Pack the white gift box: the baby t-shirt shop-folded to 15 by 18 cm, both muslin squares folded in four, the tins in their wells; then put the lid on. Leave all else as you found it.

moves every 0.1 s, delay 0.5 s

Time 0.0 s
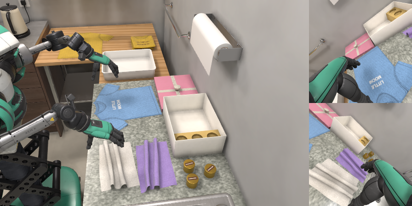C540 R456675398499600500596501527096t515488623i521606624m504606625r487607622l472604602e372626332 L441669503500600500404500472096t515512623i521394624m504394625r487393622l472396602e369650561

hold
B501504498
B505515493
B509529486
B513541480
R500498507 B516549476
B518554474
B518554474
B517549476
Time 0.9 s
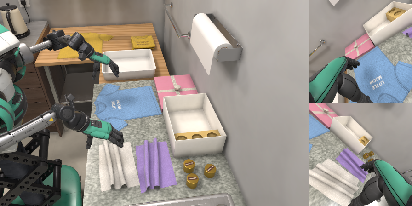C540 R456675399499600501597500526096t515488623i521606624m504606625r487607622l472604602e371626334 L442669504500600501404501474096t515512623i521394624m504394625r487393622l472396602e370650563

B514541480
B510530485
B505516492
hold
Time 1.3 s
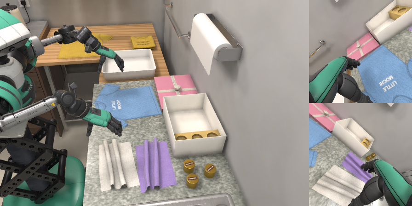C540 R453674414499600500598501519096t515488623i521606624m504606625r487607622l472604602e364626353 L447669521500600500402500481096t515512623i521394624m504394625r487393622l472396602e379650581

hold
hold
hold
hold
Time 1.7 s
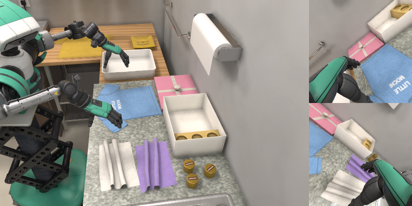C540 R452674425499600499599501513096t515488623i521606624m504606625r487607622l472604602e359626370 L452670531500600500401500486096t515512623i521394624m504394625r487393622l472396602e388650597

hold
hold
hold
hold
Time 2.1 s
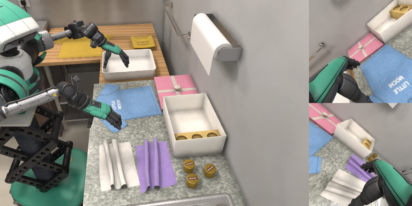C540 R452675423499600500599501513096t515488623i521606624m504606625r487607622l472604602e358626371 L452669529500600500401500486096t515512623i521394624m504394625r487393622l472396602e389650597

R500500502 Lm500501500r500501500
R498500506500499500500t500506501i500494501m500494500r500494500l500496502 L498501501t500494501i500506501m500506500r500506500l500504502
R496500512500498500500t500511501i500489501m500488500r500488500l500491504 L495502500500501500500t500489501i500511501m500512500r500512500l500509504
R494501520500497500500t500511501i500488501m500488500r500488500 L491504500500502500500t500488501i500512501m500512500r500512500l500508504
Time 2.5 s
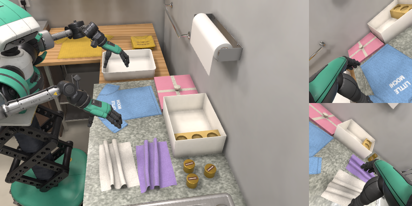C540 R452675424499600500599501513096t515488623i521606624m504606625r487607622l472604602e359626371 L452669530500600500401500486096t515512623i521394624m504394625r487393622l472396602e389650598

R491504528500496500500t500512500i500488500m500488500r500488500 L489507500500502500500t500487500i500512500m500512500r500512500
R489506534500495500500t500512500i500489500m500488500r500488500l501495503 L487510501500502500500t500488500i500512500m500512500r500512500l501505503
R489508538500494500500t500512500i500489500m500488500r500488500l501491503 L485512502500503500500t500488500i500511500m500512500r500512500l501510503
R489511540500494500500t500513500i500489500m500488500r500488500l501487503 L484515501500504501500t500487500i500511500m500512500r500512500l500510502
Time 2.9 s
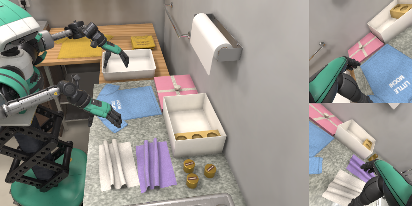C540 R451675426499600500599501514096t515491624i521602625m504603625r488603622l472602604e359626371 L452670530500600500401500486096t515509624i521398625m504397625r488397622l472398604e388650598

R488514539501494500500t500504500i500498500m500499500r500495500l500490501 L484518501500503501500t500496500i500502500m500501500r500505500l500510501
R489516537501494499500t501518498i500491499m500496499r500496500l500492500 L485519500500503500500t501482497i500509499m500504499r500505500l499506499
R490517535501494499500t500501500i500496500m500496500r500497500l500498500 L485520499499503500500t500499500i500504500m500504500r500503500l499497498
R491519534501493500500t500502500m500495500l500497500 L485522500499503501500t500499500m500505500l499500499
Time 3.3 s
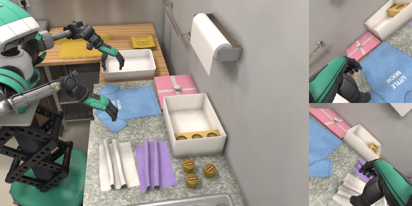C540 R448677438499600499598501520065t515507624i521586626m504587625r488587622l472594607e363623373 L447673530501600500401501489064t515493624i521414626m504413625r488413622l472406607e386652600

R492520532501494500500t500502500i500497500m500499500r500498500 L486523500500504501500t500497500i500503500m500501500l500503500
R493521530501494500500t500499500i500500499m500499500 L487524500500504500500t500501500i500499500m500501500
R494522529501494500500i500501500m500499500l500499500 L487525499500503500500i500499500e489506507
R495523527501495500500i500502500e529505517 L488525498500503500500
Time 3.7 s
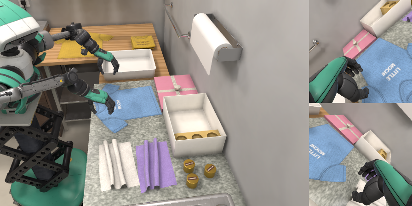C540 R443683455500600499596500529042t515521624i521577625m504580625r488579622l473580609e370614380 L440681530500600500400501494041t516479624i521424625m504420625r488422622l473420610e382655604

R496524524501495500500e529513513 L489526498500503500500
R497527521501495499500e529521508 L489529499500503500500
R498529519500495499500e530529506 L490530499500503500500
R499528516500496500500e526529505 L491528498
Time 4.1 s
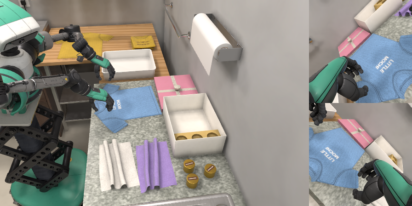C540 R440692469500600499592501538039t515521624i521574625m504576625r488576622l473578609e381608389 L434692530500600500400500500038t516478624i521426625m504424625r488424622l472422610e377660608

R499526512501497500500 L493525499499502500500
R499520508501498499500 L495519500
R499513505 L497512500500501500500
R499506502500499500500 L498506499
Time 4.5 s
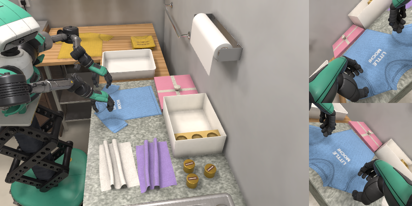C540 R438702478500600500590500545042t515519624i521575625m504576625r488576622l473578609e394612396 L430702530500600500400500504041t515481624i521425625m504425625r488424622l473422610e372663610

hold
hold
hold
R500491500
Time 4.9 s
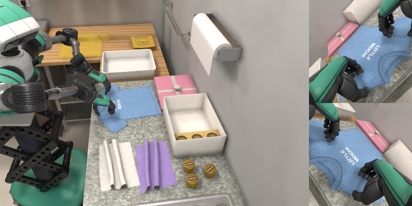C540 R437714484500600500587500549042t515519624i521575625m504575625r488576622l473578609e403621399 L426714530500600500400500507041t515481624i521425625m504425625r488424622l473422610e369667611

R500482500
R500479500
R500481500
R500488500
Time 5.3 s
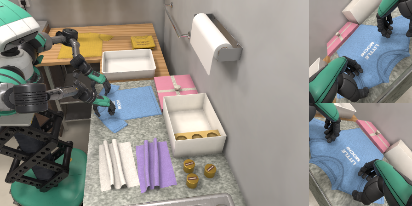C540 R437715485500600500587500550042t515519624i521575625m504575625r488576622l473578609e404622400 L426715529500600500400500507041t515481624i521425625m504425625r488424622l473422610e369668611

hold
hold
hold
hold
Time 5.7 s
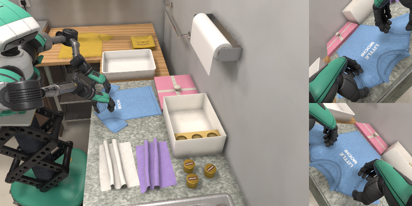C540 R437708485500600500587500550042t515519624i521575625m504575625r488576622l473578609e401619399 L426715529500600500400500507041t515481624i521425625m504425625r488424622l473422610e369668611

R502498496500501499500
R506496490499503498500
R510494483499505498500
R513491476499508498500
R515489470498510497500e483496485
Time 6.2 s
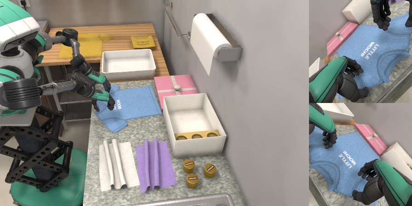C540 R437706485500600500587500550042t515519624i521575625m504575625r488576622l473578609e400617399 L426715529500600500400500507041t515481624i521425625m504425625r488424622l473422610e369668611

R516486465498511496500e479495483
R515484461498512496500e476499480
R513484458499514497500e474503478
R511485456500515498500e472507476
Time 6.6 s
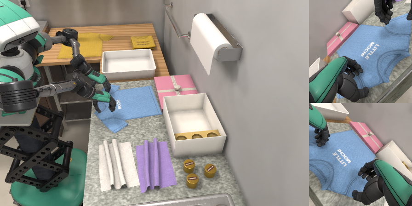C540 R440705481502600499589499546042t515519624i521575625m504575625r488576622l473578609e397617396 L426715529500600500400500507041t515481624i521425625m504425625r488424622l473422610e369668611

R508485456501515498500e471511476
R503487459503515499500e471516477
R499491464504514501500e472522477
R496494470506512502500e474527480
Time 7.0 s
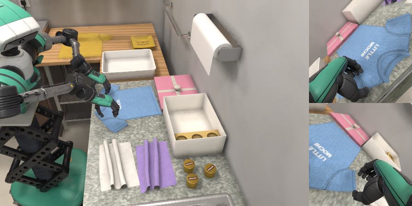C540 R447698463507600496596495529042t515519624i521575625m504575625r488576622l473578609e388617388 L426715529500600500400500507041t515481624i521425625m504425625r488424622l473422610e369668611

R494498478507510502500e479532484
R492501488507507503500e485538486
R492506496507504504500e491540490
R493510504507501504500e498541495
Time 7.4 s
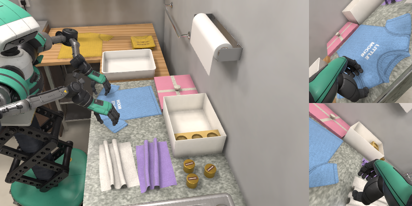C540 R450693447508600498599492509042t515519624i521575625m504575625r488576622l473578609e376622377 L426715529500600500400500507041t515481624i521425625m504425625r488424622l473422610e369668611

R495513513506497504500e505545499
R496515522504494503500e512545504 Le501502499
R496518530503491503500e519544509
R498513536501488501500e523537513
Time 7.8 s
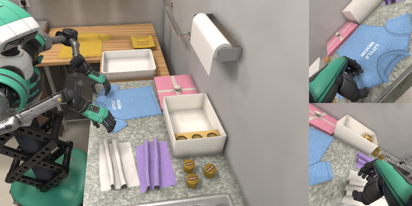C540 R447692438504599509600496493042t515519624i521575625m504575625r488576622l473578609e366637369 L426715529500600500400500507041t515481624i521425625m504425625r488424622l473422610e369668611

R496515539499487501500e527531516
R495511541498486499500e529524519
R494507541497485498500e528518519
R493506539496485498500e528513520
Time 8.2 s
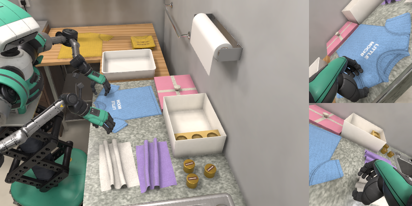C540 R445698445498598518600502499042t515519624i521575625m504575625r488576622l473578609e368656369 L426715529500600500400500507041t515481624i521425625m504425625r488424622l473422610e369669611

R492504536495486497500e526509520
R492503532495487497500e524505518
R492502528495488497500e521502516
R493501523496490497500e517501514
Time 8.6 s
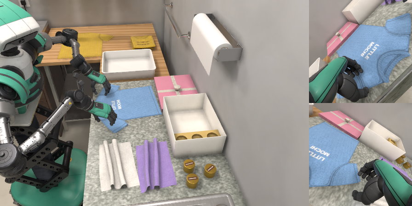C540 R443703460494599516599503516042t515519624i521575625m504575625r488576622l473578609e379670375 L426715529500600500400500507041t515481624i521425625m504425625r488424622l473422610e369668611

R494500518497492497500e513499511
R495501512497494497500e509499508
R497500507498496498500e505500505
R499499503e502499502
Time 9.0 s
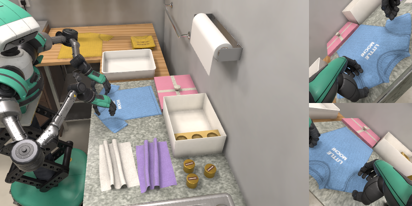C540 R440706477496600506592501539042t515519624i521575625m504575625r488576622l473578609e391674384 L426715529500600500400500507041t515481624i521425625m504425625r488424622l473422610e369668611

hold
hold
R500504500 L500501500
R500509500 L500502500
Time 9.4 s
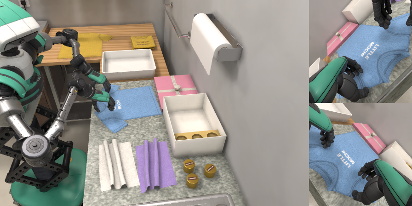C540 R437706484500600500587500549042t515519624i521575625m504575625r488576622l473578609e397674389 L426715529500600500400500507041t515481624i521425625m504425625r488424622l473422610e369668611

R500513500 L500503500
R500514500 L500503500
R500515500 L500503500
R499516500 L500503500
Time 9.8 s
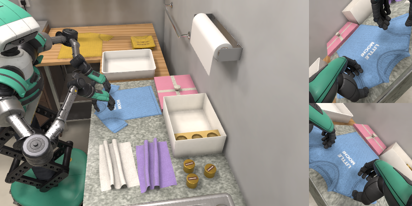C540 R437706485500600500587500550042t515519624i521575625m504575625r488576622l473578609e398674390 L426715529500600500400500507041t515481624i521425625m504425625r488424622l473422610e369668611

R499514500 L499503500
R500510500 L499503500
R500505500
hold
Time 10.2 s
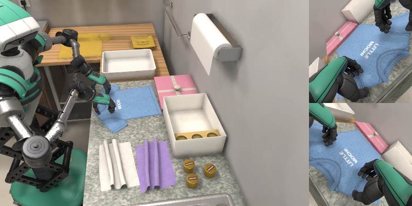C540 R437712485500600500587500550042t515519624i521575625m504575625r488576622l473578609e397676390 L426716529500600500400500507041t515481624i521425625m504425625r488424622l473422610e369669611

hold
R500502500 L500501500
R500503500 L500503500
R500502500
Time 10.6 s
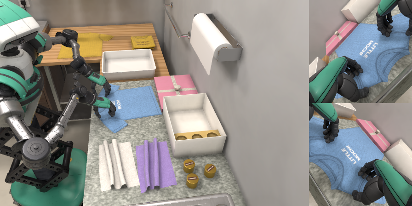C540 R437717485500600500587500550042t515519624i521575625m504575625r488576622l473578609e395678389 L426718529500600500400500507041t515481624i521425625m504425625r488424622l473422610e368669611

hold
L500500500
hold
R499500500
R500502500 L500502500
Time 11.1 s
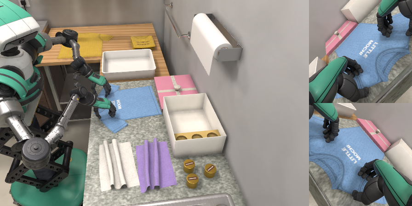C540 R437718485500600500587500550042t515519624i521575625m504575625r488576622l473578609e395678389 L426718529500600500400500507041t515481624i521425625m504425625r488424622l473422610e368670611

R500503500 L500503500
R500502500 L499503500
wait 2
R500502499501500498500 L499503500500500499500
R500504499502500496500 L499503500500500497500
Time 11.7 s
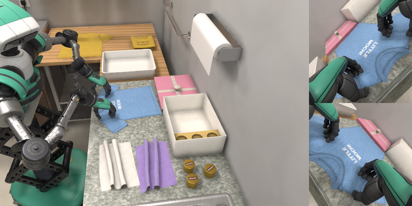C540 R437719485500600500587500550042t515519624i521575625m504575625r488576622l473578609e395679389 L426719529500600500400500507041t515481624i521425625m504425625r488424622l473422610e368670611

R499504499 L499503500500500497500
Lm500500501
Lt500501501
Lt500502501
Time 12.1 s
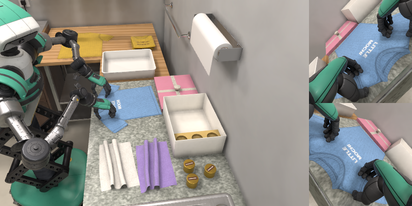C540 R437719485501600500587499550042t515519624i521575625m504575625r488576622l473578609e395679389 L426719529501600500400501507041t515481624i521425625m504425625r488424622l473422610e368670611

Rt500501501i500498500m500497500r500497500l500498500 Lt500499501i500503500m500503500r500503500l500501500
Rt500504500i500496500m500495500r500495500l500495500 Lt500496500i500505500m500506500r500505500l500503500
Rr500495500 Li500505500r500505500
Rt500504500i500496500m500495500r500495500l500495500 Lt500495500i500505500m500506500r500505500l500504500
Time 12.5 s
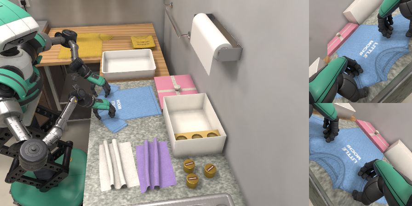C540 R437719485504600502587496550041t515519624i521575625m504575625r488576622l473578609e393679388 L426719529505600500400505507040t515480624i521425625m504425625r488424622l473422610e367671611

Ri500496500m500495500r500495500l500495500 Li500505500m500506500r500505500l500504500
Ri500496500m500495500r500495500l500495500 Li500505500m500506500r500505500l500504500
Rt500504500i500496500m500495500r500495500l500495500 Lt500494500i500506500m500506500r500505500l500504500
Ri500496500m500495500r500495500l500495500 Li500506500m500506500r500505500l500505500
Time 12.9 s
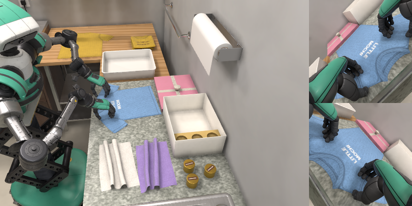C540 R437719484503600502587496550037t515520624i521573625m504572625r488572622l473575609e393679388 L426719529504600500400504507036t515480624i521428625m504429626r488428622l472424610e367670611

Rt500504500i500496500m500495500r500495500l500495500 Lt500493500i500506500m500506500r500505500l500505500
Rt500504500i500496500m500495500r500495500l500495500 Lt501492500i500506500m500506500r500505500l500506500
Rt500504500i500496500m500495500r500495500l500495500 Lt501491499i500506499m500506499r500505500l500506500
Rt500505500i500496500m500495500r500494500l500495500 Lt501489499i500506500m500506500r500505500l500506500
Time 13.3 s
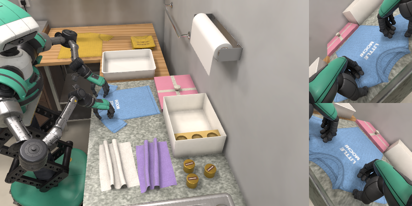C540 R437719484504600502587496550030t515522624i521568625m504566625r488566622l472569609e393679388 L426719529504600500400504507029t515479625i521434626m504435626r488434622l472429610e367670611

Rt500505500i500495500m500495500r500494500l500495500 Lt501489499i500506500m500506500r500505500l500506500
Rt500505500i500495500m500495500r500494500l500495500 Lt500490499i500505500m500505500r500505500l500506500
Rt500505500i500495500m500494500r500494500l500495500 Lt500491499i500506499m500506499r500505500l500506500
Rt500505500i500495500m500494500r500494500l500494500 Lt500491499i500506499m500505500r500506500l500506500
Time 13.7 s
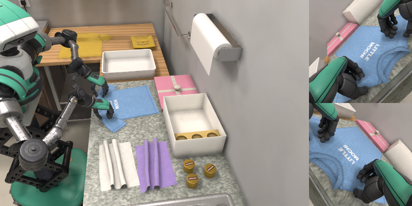C540 R437719484504600502587496550022t515525624i521563625m504560625r488560622l472563609e393679388 L426718529504600500400504507021t514478626i521441626m504442626r488440622l472435610e367670611

Rt500505500i500495500m500494500r500495500l501494500 Lt500491499r500506500l500506499
Rt500505500i500494500m500494500l501495500 Lt500491499l500506499
Rt500505500i500494499 Lt500490499
Rt500506500i500493498m500500499 Lt500489499
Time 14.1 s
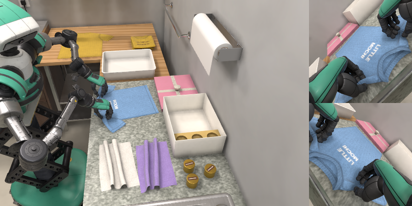C540 R437719485504600502587496550013t515529624i521558625m504555626r488553622l472556609e393679388 L426719529504600500400504507007t515471625i521448626m504449626r488446622l472443610e367670611

Rt500506500 Lt501486496i499505498m500503498
Rt500503499i500499500m500498499 Lt503468487i498515493m501508495
Rt502518493i499492496m500493497 Lt506455475i497524488m501512493
Rt504534483i498482491m501488494 Lt507451471i497526486m501514492
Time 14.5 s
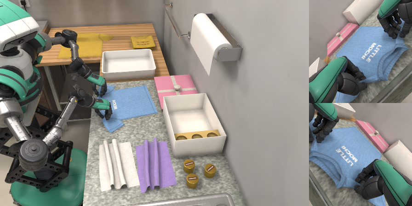C540 R437719485504600502587495550002t515534624i521553626m504549626r488547622l473550610e393679388 L426718529504600500400504507001t515468626i521451625m504453626r488452622l472450609e367670611

Rt507544474i497476487m502486493
Li496525486
R501504500 Lt507451471
Ri497475487
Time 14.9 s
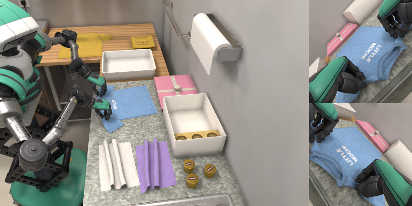C540 R437719485504600502587495550000t515536625i521550625m504549625r488547622l473549609e393679388 L426718529505600500400505507000t515466626i521451625m504452626r488453622l472451609e367670611

Rt506543474
hold
hold
Ri497475486
hold
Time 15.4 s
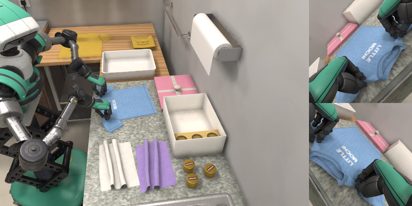C540 R437719485504600502587495550000t515538624i521550625m503547625r488547622l473549609e393679388 L426719529505600500400505507000t515465626i521452625m504452626r488453622l472451609e367670611

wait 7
R500500499 L501500501500500501500
R500496499500501501500 L500496501
R499489499m502487492 L500489500
R497482499500501501500 L499482500500500501500
R496478498 L499478499e505488501
R497477499499501501500 L499477499500501501500
R498477498 L499478499
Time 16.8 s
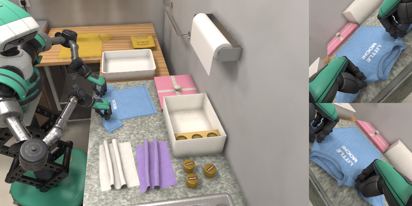C540 R437719485504600502587496550000t515539624i521550626m503547625r488547622l473549609e393679388 L426718529504600500400504507000t515464626i522451625m504453625r488453622l472451609e367670611

R498477499500501501500 L499478500500501501500
R497478499500502501500e507490502 L499478499
R497477498499502501500 L499478499501500501500
R497478498499501501500 L499479499501500502500
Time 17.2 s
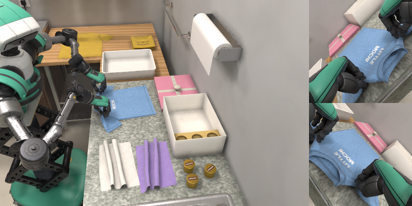C540 R436712484503600502587497549000t515539624i521550626m504547626r488547622l473549609e394677388 L426712529503600500400503507000t516464626i522451625m504453625r488453622l472451609e368667611

R498480499 L500480499
R498485499500501501500 L500485499
R499490499 L500490500500501501500
R499494500 L500494501
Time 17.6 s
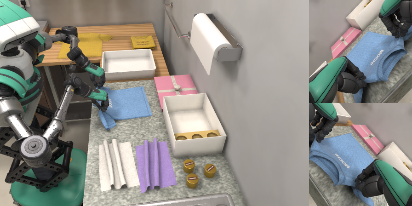C540 R435703483501600501588498547000t515539624i521550626m504547626r488547622l473549609e397673389 L425702529502600500400502509000t516464626i522451625m504453625r488453622l472451609e370663611

R500498500499500500500
L500500500
hold
hold
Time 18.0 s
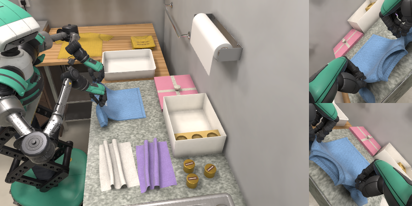C540 R434694483500600501589499545000t515539624i521550626m504547626r488547622l473549609e399670390 L425694528500600500400500509000t516464625i522451625m504453625r488453622l472451609e373661610

hold
hold
hold
hold
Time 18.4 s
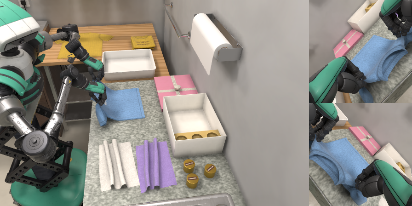C540 R434693483500600500589500545000t515539624i521550626m504547626r488547622l473549609e400670390 L425692528500600500400500509000t516464626i522451625m504453625r488453622l472451609e373660610

hold
hold
hold
hold
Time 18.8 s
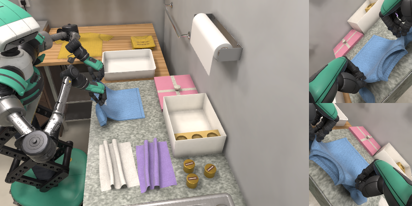C540 R434693483500600500589500545000t515539624i521550626m504547626r488547622l473549609e400670390 L425692528500600500400500509000t516464626i522451625m504453625r488453622l472451609e373660610

R499497500 L499497500
R499493499 L499494500
R498489499 L499489500
R498485499500501500500 L499485499
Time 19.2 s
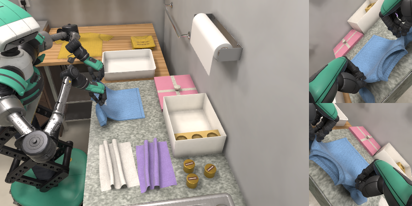C540 R434693483500600500589500545000t515539624i521550626m504547626r488547622l473549609e400670390 L425692528500600500400500509000t516464626i522451625m504453625r488453622l472451609e373660610

R497481499 L498481499e503490499
R496478500500501500500 L498479500e503488499
R496475499500501500500 L498476499500501500500
R496475499500501500500 L497476499
